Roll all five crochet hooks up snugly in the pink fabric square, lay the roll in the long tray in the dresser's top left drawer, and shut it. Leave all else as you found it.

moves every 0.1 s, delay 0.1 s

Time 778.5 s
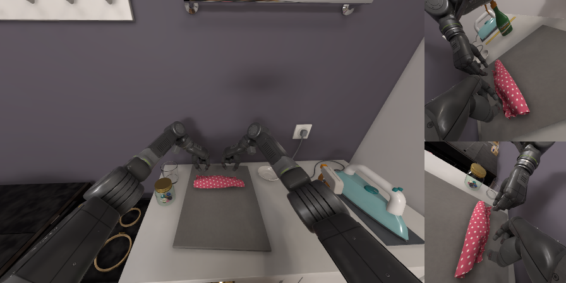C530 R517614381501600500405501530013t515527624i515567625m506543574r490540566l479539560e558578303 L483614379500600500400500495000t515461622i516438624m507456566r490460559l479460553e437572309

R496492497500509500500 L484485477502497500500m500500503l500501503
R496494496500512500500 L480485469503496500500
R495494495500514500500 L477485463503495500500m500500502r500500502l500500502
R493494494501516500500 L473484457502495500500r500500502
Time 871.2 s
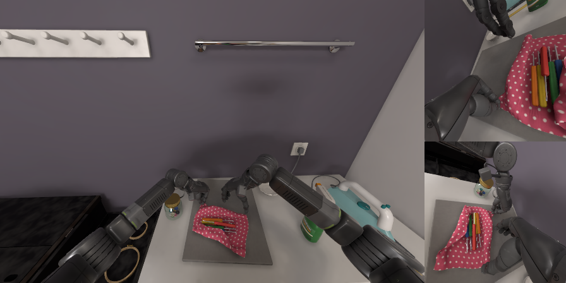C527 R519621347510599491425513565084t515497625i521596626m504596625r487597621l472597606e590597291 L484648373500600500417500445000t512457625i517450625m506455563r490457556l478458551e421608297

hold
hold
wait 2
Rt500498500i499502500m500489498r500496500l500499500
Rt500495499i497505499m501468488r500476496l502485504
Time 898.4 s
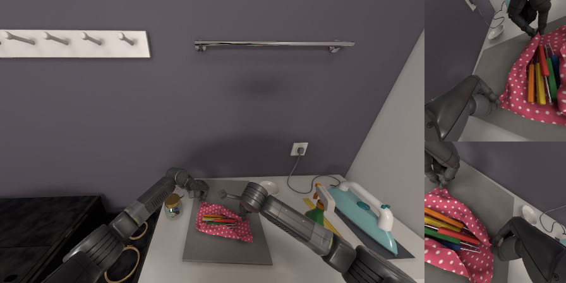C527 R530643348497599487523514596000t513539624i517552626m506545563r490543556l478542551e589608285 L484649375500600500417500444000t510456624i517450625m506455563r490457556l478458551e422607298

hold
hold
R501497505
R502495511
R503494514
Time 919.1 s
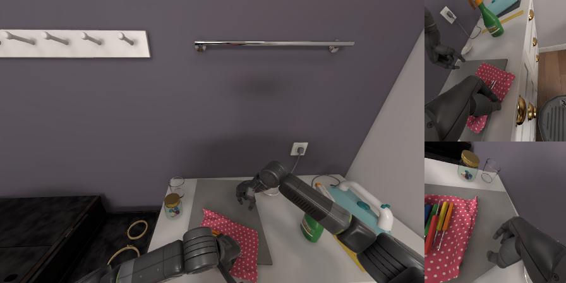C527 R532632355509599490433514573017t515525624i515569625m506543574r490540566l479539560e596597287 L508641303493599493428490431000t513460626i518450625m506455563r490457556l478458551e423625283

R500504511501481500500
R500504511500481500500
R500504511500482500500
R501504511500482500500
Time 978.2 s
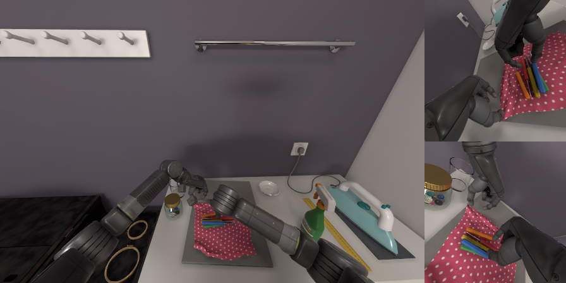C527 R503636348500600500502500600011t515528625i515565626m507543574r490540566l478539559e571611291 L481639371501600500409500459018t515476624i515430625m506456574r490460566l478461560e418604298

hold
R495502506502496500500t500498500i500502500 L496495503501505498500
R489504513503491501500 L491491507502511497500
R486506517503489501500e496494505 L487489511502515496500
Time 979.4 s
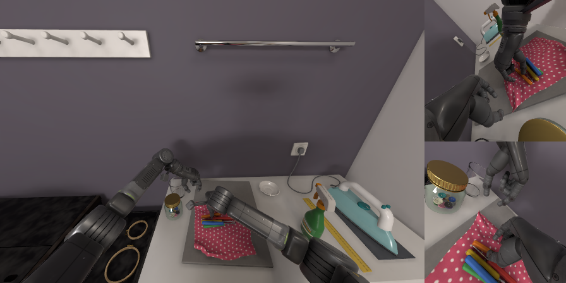C527 R495646359499600504481495598015t515525625i515567626m507543574r490540566l478539559e567611292 L474633377509600501401509488018t515476624i515430625m506456574r490460566l478461560e423595304

hold
R501505500t501501500
hold
Rt501502500
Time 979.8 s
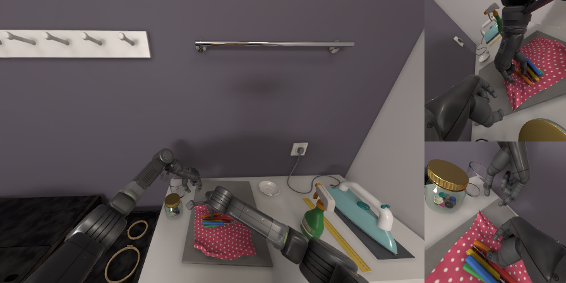C527 R495647360499600504481496598014t515526624i515567626m507543574r490540566l478539559e567611292 L474633378509600501401509488018t515476624i515430625m506456574r490460566l478461560e424595305

hold
hold
R502502499
R501500499
R501499498
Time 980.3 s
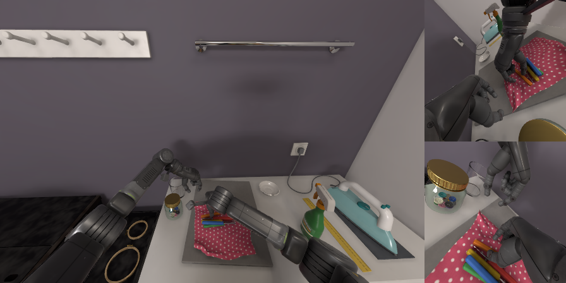C527 R495647360499600504481496598013t515527624i515567626m507543574r490540566l478539559e567611292 L474633378509600501401509488018t515476624i515430625m506456574r490460566l478461560e423595305

R501498497
R501498497t500499501
hold
hold
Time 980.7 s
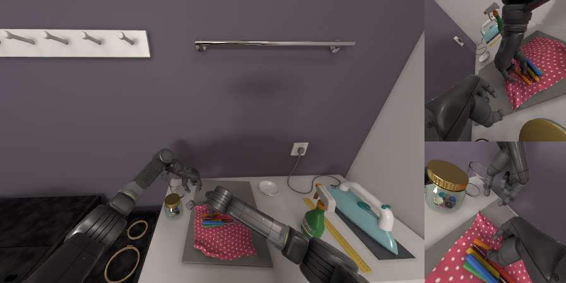C527 R495646359499600504481496598013t515528624i515567626m507543574r490540566l478539559e567611292 L474633377509600501401509488018t515476624i515430625m506456574r490460566l478461560e423595304

hold
hold
hold
R499499500t500500499
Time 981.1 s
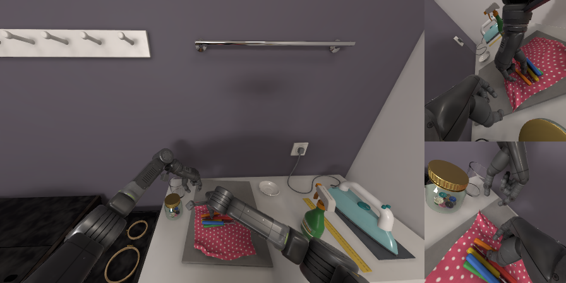C527 R495646359499600504481496598014t515526625i515567626m507543574r490540566l478539559e568611292 L474633377509600501401509488018t515476624i515430625m506456574r490460566l478461560e423595304

R498500501
R497500501
R498501501
R499501502500500500500
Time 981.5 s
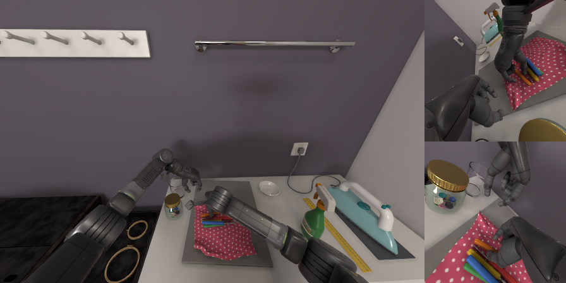C527 R494647359499600504481496598014t515526624i515567626m507543574r490540566l478539559e567611292 L474633377509600501401509488018t515476624i515430625m506456574r490460566l478461560e423595304

R500502502
R500502502 L500499499
R500502502
hold
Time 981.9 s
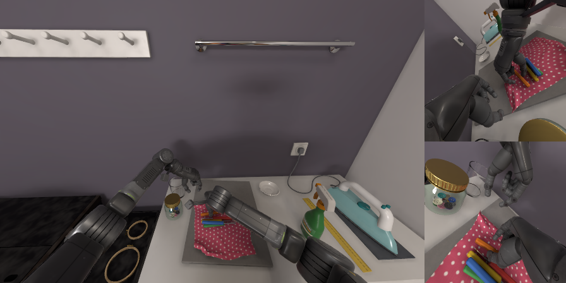C527 R494647360499600504481496598015t515525624i515567626m507543574r490540566l478539559e566610292 L474633377509600501401509488018t515476624i515430625m506456574r490460566l478461560e423595304

R501499499500500500500t501502500
hold
Rt500501500
hold
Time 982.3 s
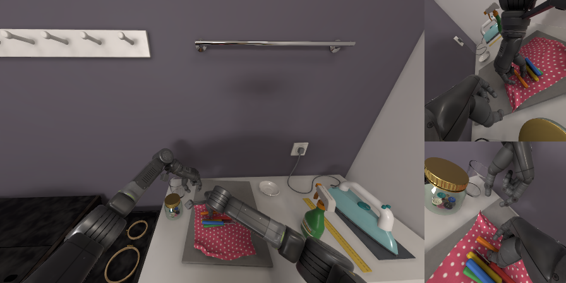C527 R494648361499600504481496598013t515527624i515567626m507543574r490540566l478539559e565610292 L474633377509600501401509488018t515476624i515430625m506456574r490460566l478461560e423595304

R501499499501500500500t500502500i500497500
R502498498507502501500t500504500i500495500
R502498495511504502500i500495500
R502498494508504501500t499499500i500494500
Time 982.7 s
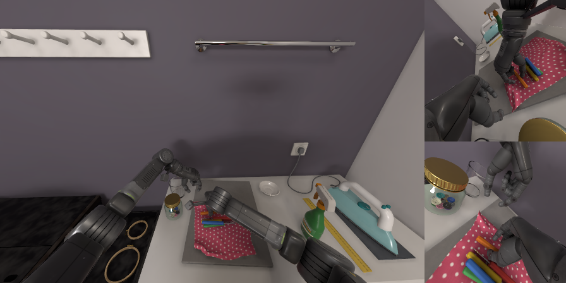C527 R494648361499600508482492598011t515528624i515565626m507543574r490540566l478539559e566611291 L474633377509600501401509488018t515476624i515430625m506456574r490460566l478461560e423595304

R501499496501504500500i501494500
R501500498496505500500t500497500i501494500
R500500498493505499500i501494500
R500500499492503499500i500494500
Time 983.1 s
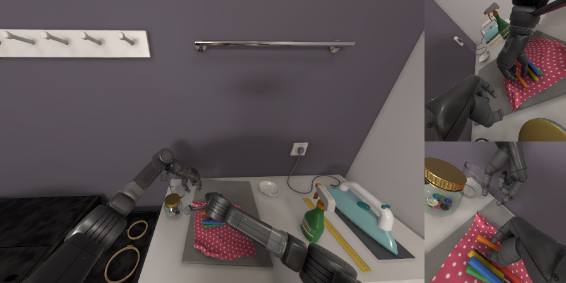C527 R494648359499599513488487598008t515528624i516558626m507543574r490540566l478539559e566614290 L474633377509600501401509488018t515476624i515430625m506456574r490460566l478461560e423595304

R500500499493501500500i501494499
R501500499495500500500t500501500
R501498499t500506499i501494498m500500499
R500495499t501512497i502490496m500500497r500500497l501501498
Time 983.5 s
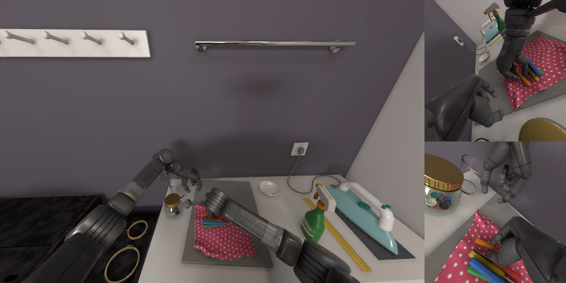C527 R494648359500600502492498600006t515527624i517552626m507543574r490540566l478539559e564612291 L474633377509600501401509488018t515476624i515430625m506456574r490460566l478461560e423595304

R500492499499500500500t501516496i502486494e500494505
R501486499496500500500i502486494m500500497r500500497l501500497
R503483499494500499500m500500497r500500497l500500498
R502487498m500500497r500500497l500500498
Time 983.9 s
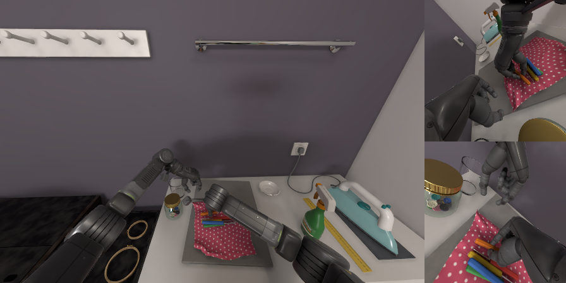C527 R494645359500600499492501600003t515529624i517551625m507544571r490540563l479540557e563610293 L474633377509600501401509488018t515476624i515430625m506456574r490460566l478461560e423595304

Rm500500497r500500497l500500498
R501499499499500500500
Rm500500497r500501497l500501498
hold
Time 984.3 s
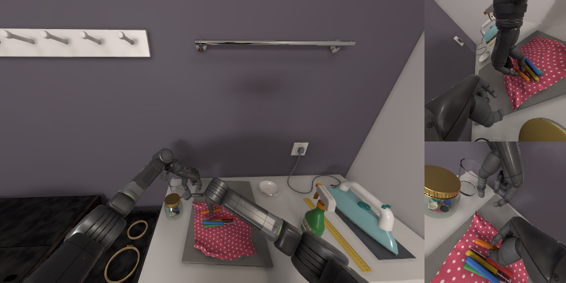C527 R495642358501600495492505600003t515529624i517551625m507544568r490540560l479540555e563608294 L474633377509600501401509488018t515476624i515430625m506456574r490460566l478461560e423595304

R501499498m500500497l500501498
R503499495499503500500m500501498r499501498l500501498
R506499492496507500500
R509498489494509501500
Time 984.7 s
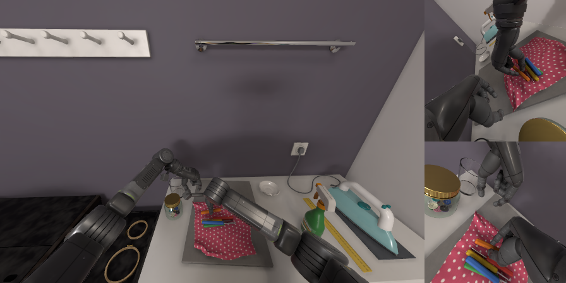C527 R495642357501600494493506600003t515529624i517551625m507544564r490541557l478541552e563608294 L474633377509600501401509488018t515476624i515430625m506456574r490460566l478461560e423595304

R510499488494510501500m500501499r500502499
R509502489495508500500
R506504492496505500500
R503505495497503500500
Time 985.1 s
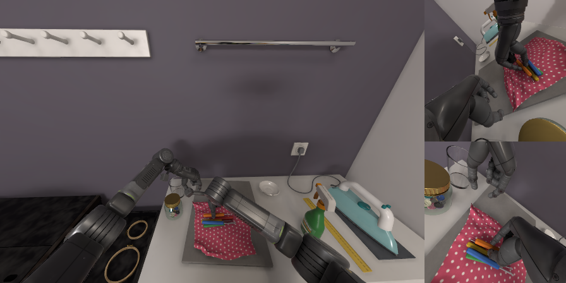C527 R499643353499599486506515599003t515529624i517551625m507545563r490543556l478542551e563609293 L474633377509600501401509488018t515476624i515430625m506456574r490460566l478461560e423595304

R502505498
R500503499
hold
hold
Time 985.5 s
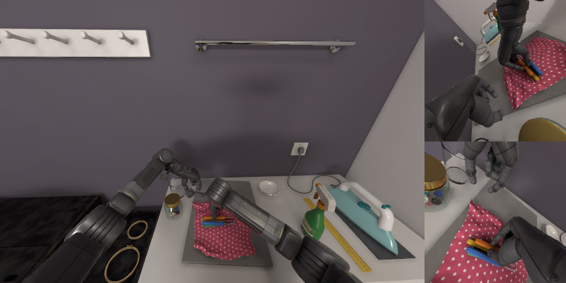C527 R499645352498598483509517598004t515529624i517551625m507545563r490543556l478542551e563610293 L474633377509600501401509488018t515476624i515430625m506456574r490460566l478461560e423595304

hold
R501499499t501507498i501493497
Rt499500500i500499500
Rt500499500i500501500
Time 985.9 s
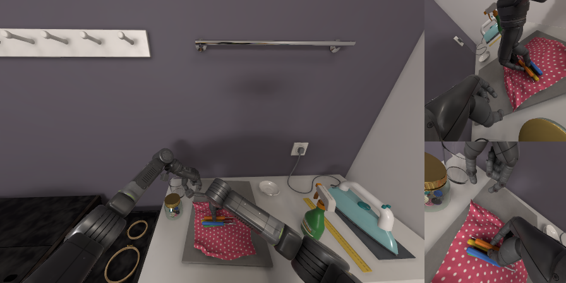C527 R499645352498599483509517598004t515529624i517551625m507545563r490543556l478542551e563610293 L474633377509600501401509488018t515476624i515430625m506456574r490460566l478461560e423595304

Rt500498500i500501500
Rt501498500i500502500
Rt501498500i500502500
Rt501496500i499509500m500498503r500498504l501498502
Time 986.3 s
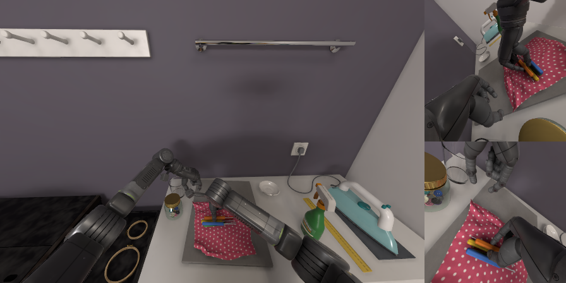C527 R499645352498599483509517598008t515526624i517553626m507545563r490543556l478542551e563610293 L474633377509600501401509488018t515476624i515430625m506456574r490460566l478461560e423595304

Rt500498500i499510500m500499504l501497503
Rt499500500m500499507r500498507l500498505
Rt500503500i499504500
R501499500t500504500m500500502r500500504l501500503
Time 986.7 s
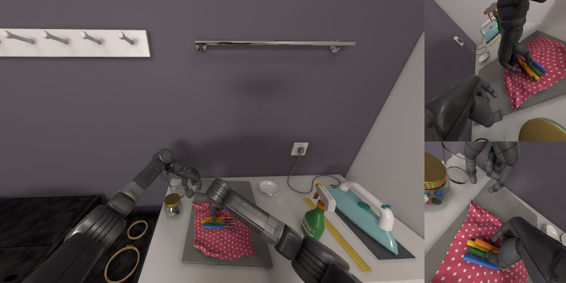C527 R499645352498599483509517598014t515524624i516562625m507544567r490541560l479539555e563610293 L474633377509600501401509488018t515476624i515430625m506456574r490460566l478461560e423595304

Rt500504500m500500502r500500502l501500502
Rt500503500r500500502
Rm499500502r500500502l500500502
R500496500m499500502
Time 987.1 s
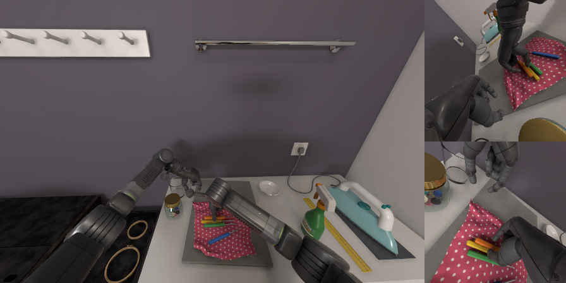C527 R499645352498599483509517598010t515529624i515564625m507544571r490540565l479539558e563610293 L474633377509600501401509488018t515476624i515430625m506456574r490460566l478461560e423595304

R501491500m500500502
R502484501m500500502
R505478504500499500500
R509479507501496500500m500500501
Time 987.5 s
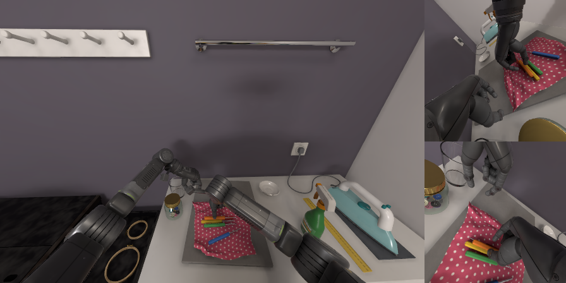C527 R500641353498599483509517598010t515529624i515564625m506543573r490541566l479539559e563609294 L474633377509600501401509488018t515476624i515430625m506456574r490460566l478461560e423595304

R515486510501490500500
R520493511502486500500 L504500496500498501500
R521498511502484501500 L509503493500495503500
R521500511502483501500e523494498 L512506489499492504500
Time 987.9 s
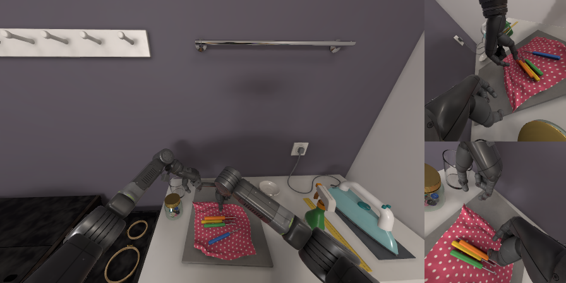C527 R506636358501599485493515599010t515529624i515564625m506543574r490541566l479539559e568605295 L475634376508600501401508486018t515476624i515430625m506456574r490460566l478461560e423595304

R521501511502482501500 L514508487499491504500
R521501511502483500500 L514508488499491504500
R521500511502483500500 L511506490500493503500
R521500511502483501500 L507503493500496502500
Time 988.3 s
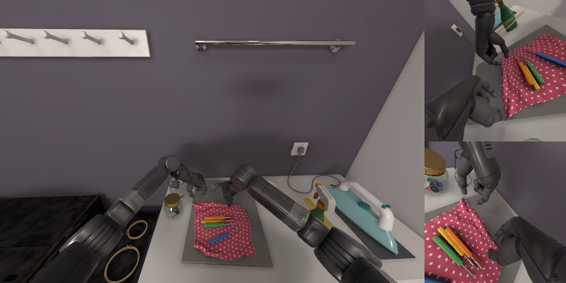C527 R515637363504599488468513594010t515529624i515564625m506543574r490541566l479539559e577603294 L480637372501600500404501473018t515476624i515430625m506456574r490460566l478461560e421600301

R520501511502484501500
R517500509501486500500
R513500506501489500500
R507500503501494500500
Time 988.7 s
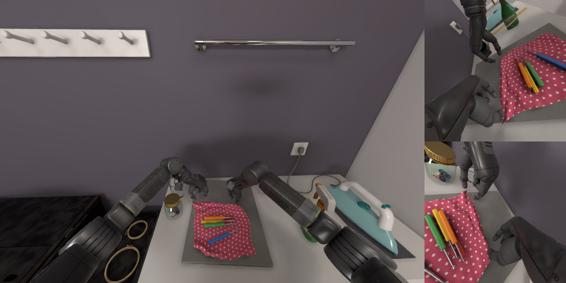C527 R523637368506599491448511584010t515529624i515564625m506543574r490541566l479539559e582601293 L481638371500600500404500471018t515476624i515430625m506456574r490460566l478461560e420602300

hold
hold
R500498499500500500500
hold
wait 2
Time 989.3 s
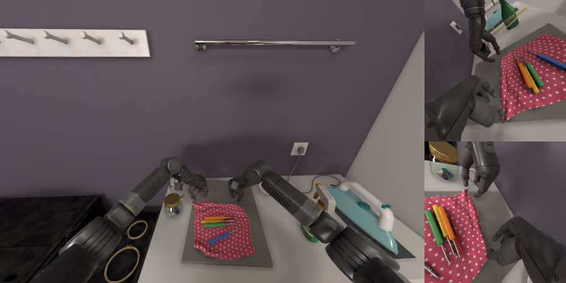C527 R525637368506599491445511583010t515529624i515564625m506543574r490541566l479539559e583601293 L481638371500600500404500471018t515476624i515430625m506456574r490460566l478461560e420602300

R500499498
R499499498
hold
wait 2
R493497486501502501500t500497500i500503500
